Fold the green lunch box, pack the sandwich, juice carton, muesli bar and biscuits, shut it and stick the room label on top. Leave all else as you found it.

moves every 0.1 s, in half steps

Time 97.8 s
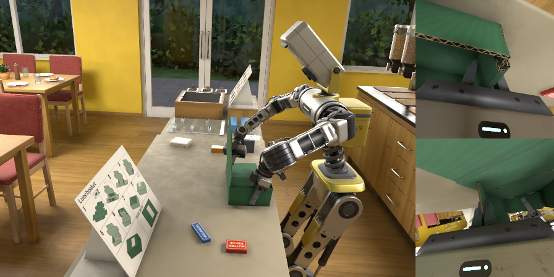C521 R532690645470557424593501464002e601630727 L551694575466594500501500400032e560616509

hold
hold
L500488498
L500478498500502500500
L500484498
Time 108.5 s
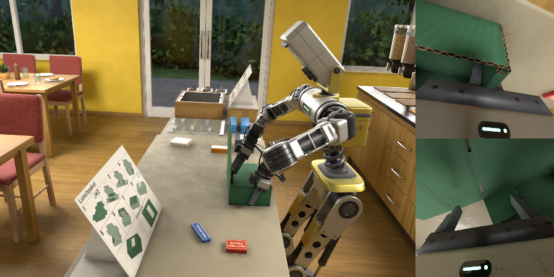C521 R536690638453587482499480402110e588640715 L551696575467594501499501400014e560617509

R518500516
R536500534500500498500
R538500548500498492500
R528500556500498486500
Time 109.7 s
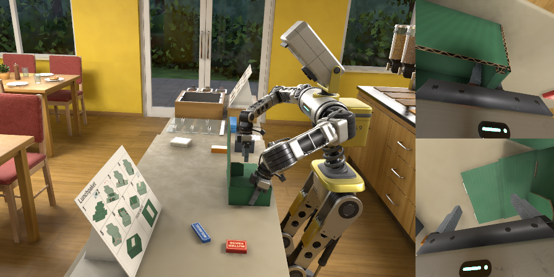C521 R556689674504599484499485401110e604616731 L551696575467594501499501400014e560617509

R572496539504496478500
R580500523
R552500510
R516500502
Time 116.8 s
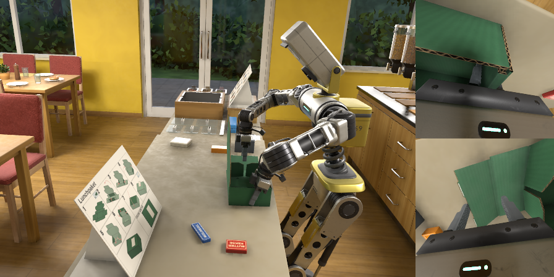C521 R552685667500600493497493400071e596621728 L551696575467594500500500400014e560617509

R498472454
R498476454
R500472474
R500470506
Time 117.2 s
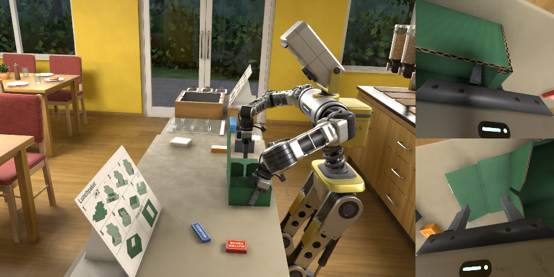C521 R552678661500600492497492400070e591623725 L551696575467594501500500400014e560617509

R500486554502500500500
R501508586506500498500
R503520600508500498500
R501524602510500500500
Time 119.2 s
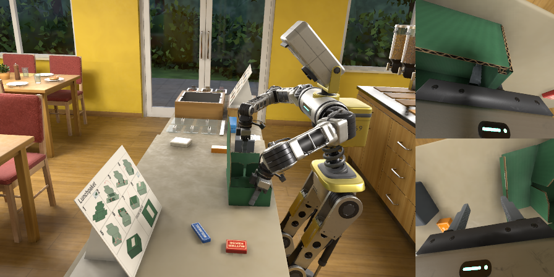C521 R552678673500600500498500400070e597617729 L551696575467594500500500400014e560617509

R498484478494500500500
R498496488488500500500
R498486472478500500500
R496470448470500502500
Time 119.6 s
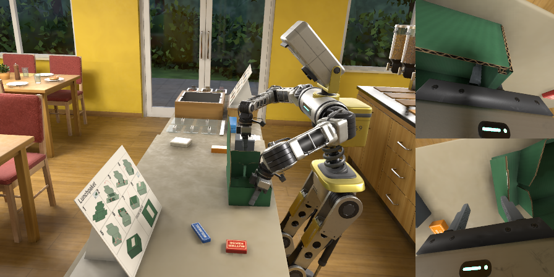C521 R552674667500599488498488401070e597617729 L551696575467594500500500400014e560617509

R497470438466500502500
R497482436464500502500
R497498430464500500500
R497510426464500500500
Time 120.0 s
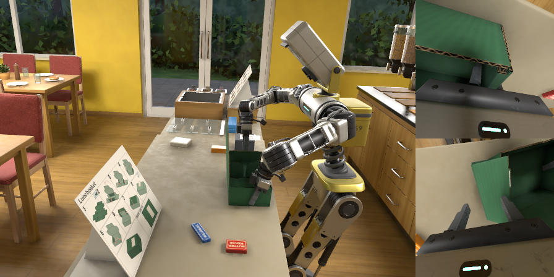C521 R552671652500593462498462407070e597618729 L551696575467594500500500400014e560617509

R497522424462500502500
R497532426466500502500
R499526436484500500500
R498516450506500500500
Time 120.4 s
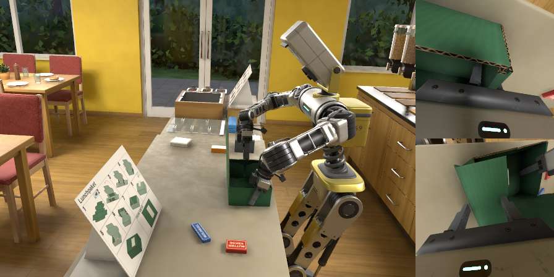C521 R551676638499584446498446416070e594625726 L551696575467594500500500400014e560617509

R500510458522502502500
R500510464530504504500
R500512476536504510500e436522451
R498514488538504514500
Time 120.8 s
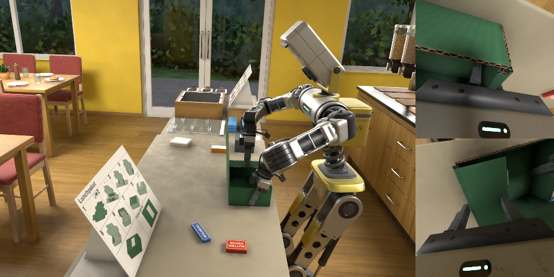C521 R551679630492594468498468405070e582632717 L551696575467594500500500400014e560617509

R498510496524504510500
R498504500
hold
hold
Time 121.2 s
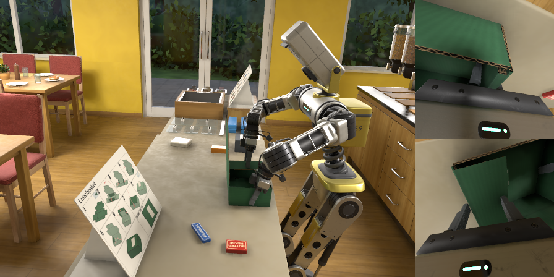C521 R551679630489596474498474403070e578633713 L551696575467594500500500400014e560617509

R498510500516502508500
R498520500532502518500
R498528500536502522500
R500534508532502522500
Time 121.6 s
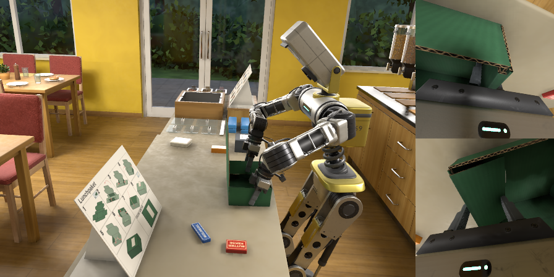C521 R551684630476597495498494400070e572637706 L551696575467594500500500400014e560617509

R502542526520502520500
R502544540508500516500
R500528530502500510500
R500510512
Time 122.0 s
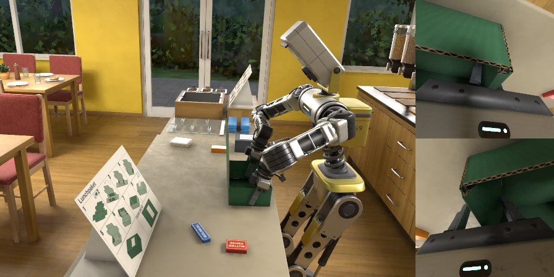C521 R551691636466594501498500400070e576639708 L551696575467594500500500400014e560617509

hold
hold
R500502500500500498460
R500502500500500498460
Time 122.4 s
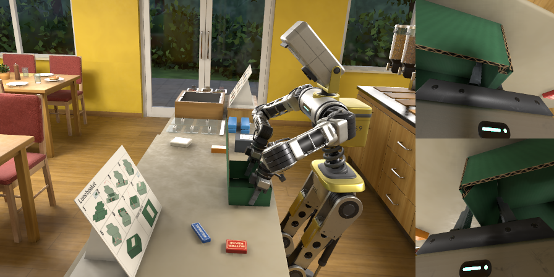C521 R552691636466594500498499400038e576639708 L550696575467594501499501400014e560617509

R498500502500500500460
R496500506502500500477
hold
hold
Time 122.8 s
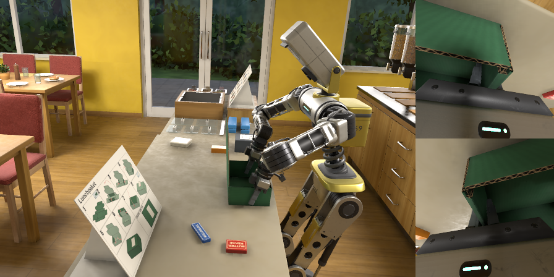C521 R551691637466594502498501400011e576639708 L550696575467594500500500400014e560617509

hold
R500498494498500500497
hold
hold
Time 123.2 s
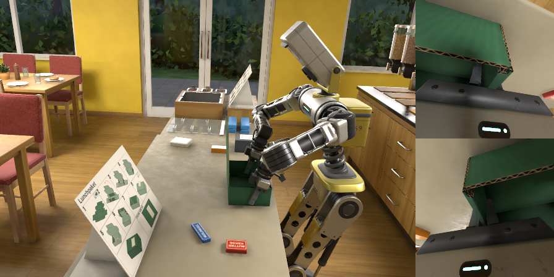C521 R551691637466594502497501400010e576639708 L550696575467594500500500400014e560617509

R500496494
hold
R500496494
R500496492
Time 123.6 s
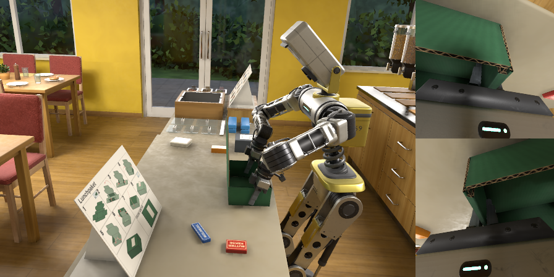C521 R551690637466594502497501400009e576639708 L550696575467594501500500400014e560617509

hold
R498496492
hold
hold
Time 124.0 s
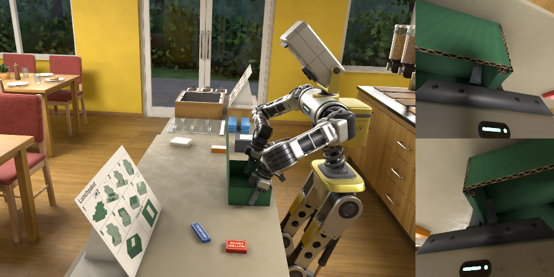C521 R551690637466594503497502400009e576639708 L550696575467594501500501400014e560617509

R500516494
R500532494
R502536494e504508498
R502538496
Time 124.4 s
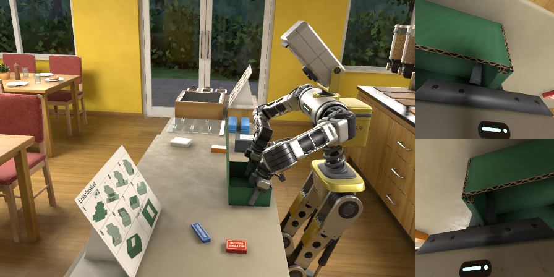C521 R551693637465594501498500400009e577639708 L550696575467594500500500400014e560617509

R500538496
R500534496
R500536496
R500538496
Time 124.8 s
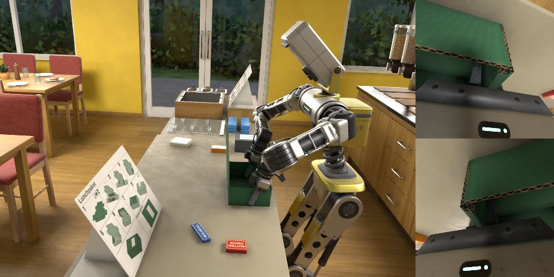C521 R551696637466594501498500400009e577640708 L550696575467594500500500400014e560617509

R500540496
hold
R500536496
hold
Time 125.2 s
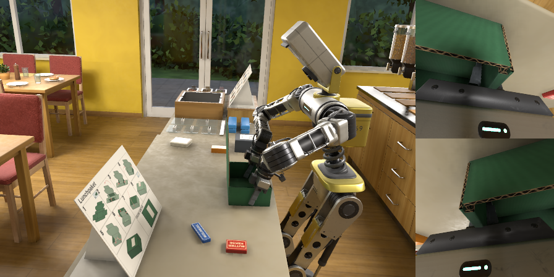C521 R551696637467594501498500400010e577640708 L550696575467594500500500400014e560617509

hold
R498536496500500500504
hold
hold
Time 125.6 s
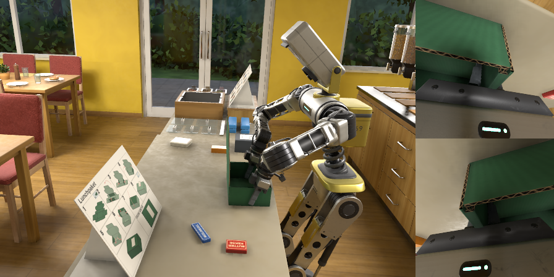C521 R552697637469595500498499400014e577640708 L550696575467594500500500400014e560617509

R496532498
hold
R496532500504502508497
hold
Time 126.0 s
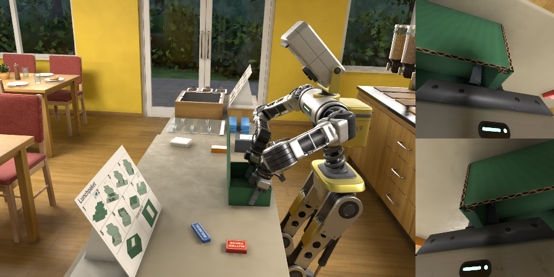C521 R552697637469595500498499400012e578640708 L550696575467594500500500400014e560617509

R496532498
hold
hold
R496526498502502506521
R496522498
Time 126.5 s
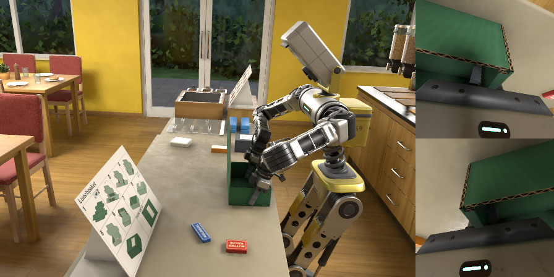C521 R552697637469595500498500400026e577640708 L550696575467594500500500400014e560617509

R494522500508502508500
R494524502514502506500
R496528504518502506500
R496528502520502506500
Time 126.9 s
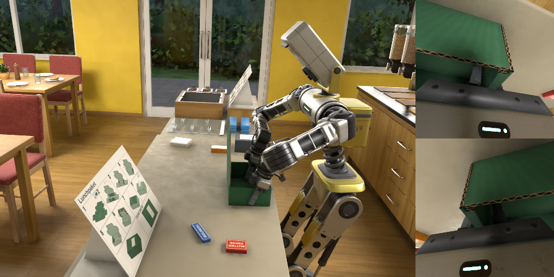C521 R552696638468595506499506400032e576641706 L550696575467594500500500400014e560617509

R496530500
R496526496
R496514492500502506500
R496502490492504506500
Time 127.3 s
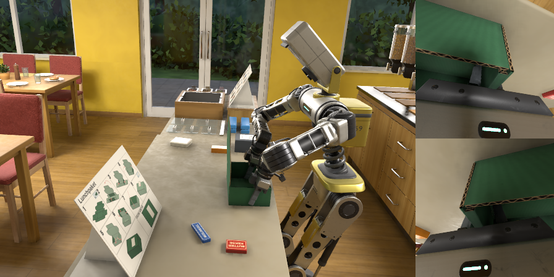C521 R552696638469595508500508400032e575641705 L550696575467594500500500400014e560617509

R496492490488504506500
R496486492490502506500
R496488496494502506500
hold
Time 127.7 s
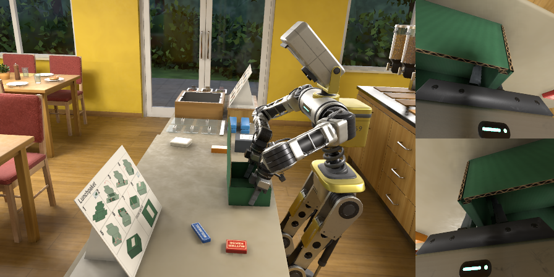C521 R551694636467594501498500400032e577640708 L550696575467594500500500400014e560617509

hold
hold
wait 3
R498504502
hold
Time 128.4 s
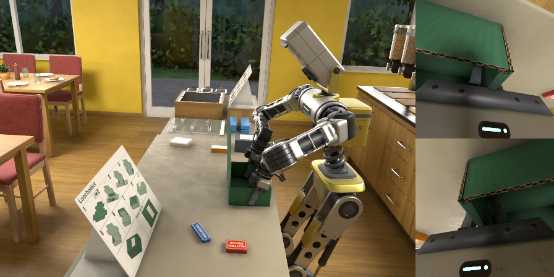C521 R551694637466594501498500400032e577640708 L550696575467594500500500400014e560617509

R500502500
hold
hold
R498462500500500486508e480476500 L498472498500502490526
R498422502500500472500e464456500 L496430496498502478500
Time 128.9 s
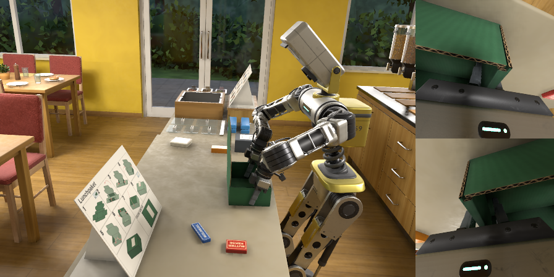C521 R551691637470595501498500400040e576638708 L551694575471596500499500400023e560614508

R496408504500500468500 L496404498500502474500
R496416512498500472500 L500404494500504472500
R492440542500502488500 L498424466498518480500
R485468576502506504500 L497446434498530488500
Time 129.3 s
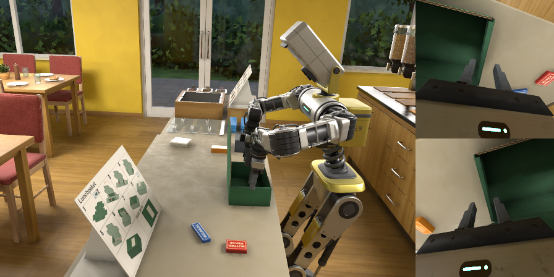C521 R550674641487599501497500400040e572629711 L550674571488599501493500400040e563601502

R481480590502508512500 L495460418498538494500
R481482592502508514500 L487466414496542496500e573476437
R481482594502506514500 L475470418496544496500e566480449
R479482594502506514500 L459474424496544496500
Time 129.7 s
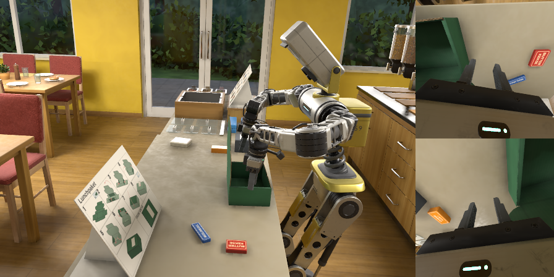C521 R546669661477597503492501400040e588619725 L547666553493600502463499407040e579596488

R481484594502508514500 L443478431496544496500
R481482594502508516500 L431482439496544498500
R481482594502506516500 L422482443496544498500
R481482586502506514500 L418482443496542496500
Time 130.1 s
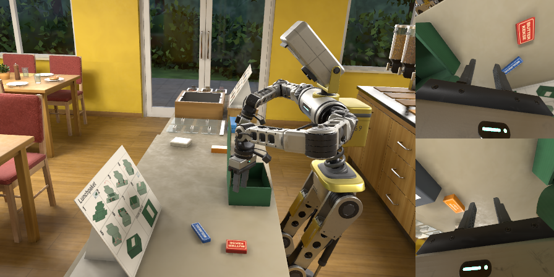C521 R542665682466594505486501401040e607607733 L532661539496600502435499424040e582595486

R488490552 L418484445496542496500
R496498518500502502500 L418484445498544498500e476490518
L418482443498544498500
L424482447496540498500
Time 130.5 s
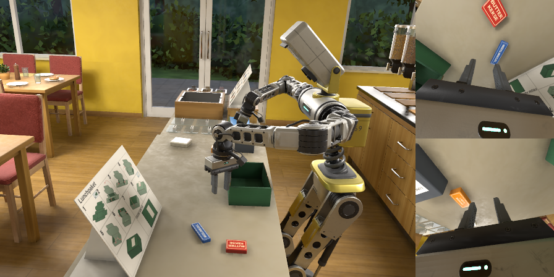C521 R540664689463593506484500401040e613604734 L514657527499600501414500449040e576593490

L454492470498526500500
hold
hold
L500500500498500500500
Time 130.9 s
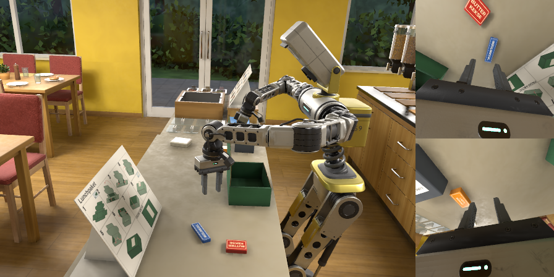C521 R540664689463593506484500401040e613604734 L508656523500600501409500459040e573593492

hold
hold
hold
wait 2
R502498498
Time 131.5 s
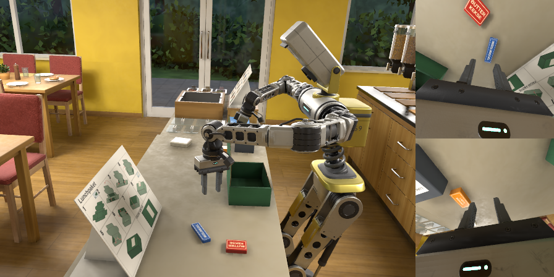C521 R540664689463593506484500401040e613604734 L508656523500600500409500459040e573593492

hold
hold
hold
B503500500
B513500500
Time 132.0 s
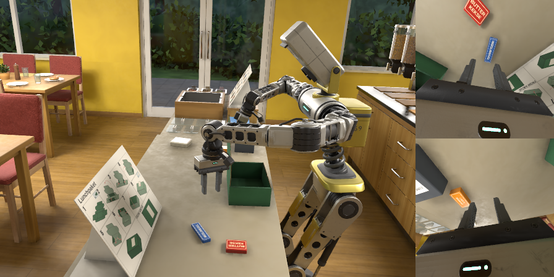C521 R540663689463593506484500401040e612604734 L508656523500600500409500459040e573593492

B522500500
L496502500 B521500500
R498502500
hold
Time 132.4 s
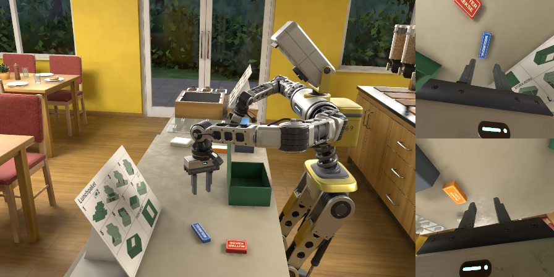C521 R532664689464593506484500401040e605604734 L500656523500600500409500459040e565593492

hold
hold
hold
hold
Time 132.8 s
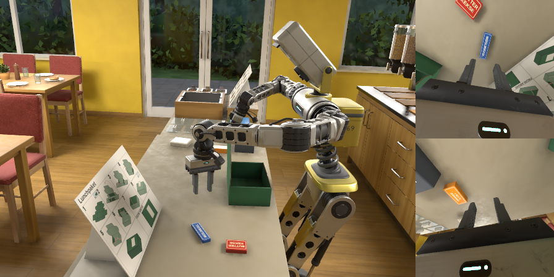C521 R533664689463593506484500401040e605604734 L501656523500600500409500459040e566593492

R468496530502502506540
R433494561502504510540
R423494573502506512540
R423492571504506514537
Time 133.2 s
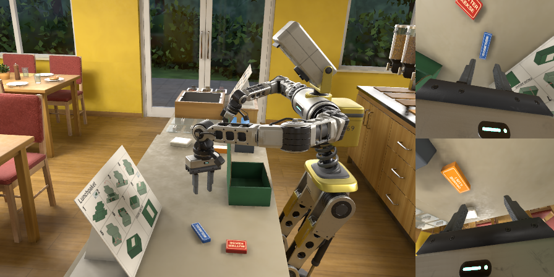C521 R520662701457590509481501402097e605604734 L501656523500600500409500459040e566593492

R423492571504506514500
R423492571504506514500
R423492571504504514500
R423492571504504514500
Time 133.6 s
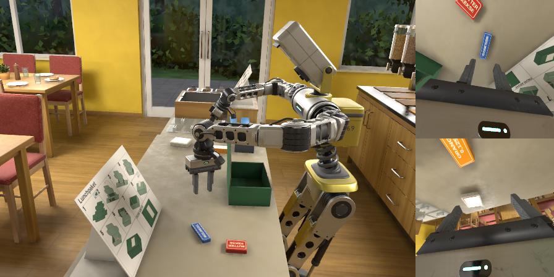C521 R503661717449585513477501403110e600607733 L501656523500600500409500459040e566593492

R423492571502506514500
R423492571502506514500
R423490571504506514500
R423490571504506514500
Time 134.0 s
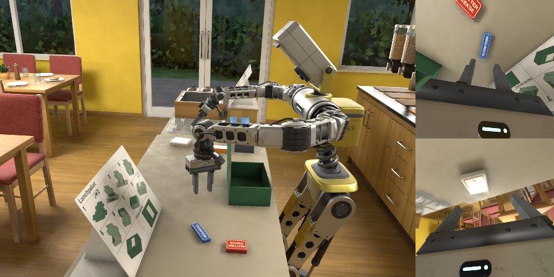C521 R486659732441579517473500404110e592612731 L501656523500600500409500459040e566593492

R423492571504506514500
R429492565504506514500
R458494540
R486496514
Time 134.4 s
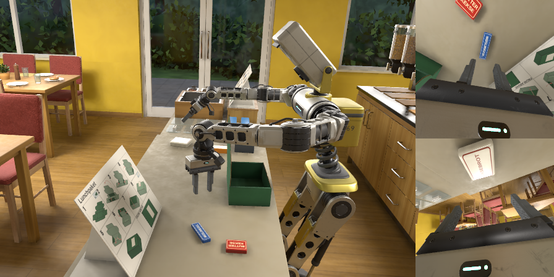C521 R475658744437575520470500405110e582616726 L501656523500600500409500459040e566593492

R498498502502500502500
Re500492502
hold
hold
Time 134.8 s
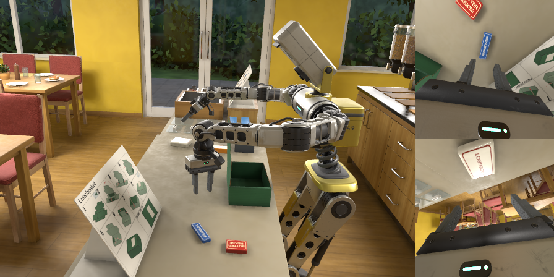C521 R474658744436574520470500405110e582615726 L501656523500600500409500459040e566593492

hold
R500510500e500510500 L500510500e500510500
R500524500e500526500 L500524500e500526500
R500540500e500538500 L500540500e500538500
